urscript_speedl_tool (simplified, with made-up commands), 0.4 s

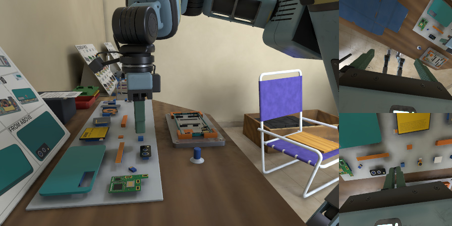R -66 182 492, 0 100 0, -18 0 98, 7. L 92 -58 235, 0 100 0, -35 0 94, 110. Base. Camera 226, 0 30 96, 100 1 0

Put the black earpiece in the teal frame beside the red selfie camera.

right: speedl(in_tool([-0.150, 0.002, -0.030, 0.00, -0.01, 0.10]), a=5)
right: rq_move(238)
left: speedl(in_tool([0.000, 0.000, 0.000, 0.00, 0.00, 0.00]), a=5)
left: rq_move(0)
set_base([0.000, 0.000, 0.000])
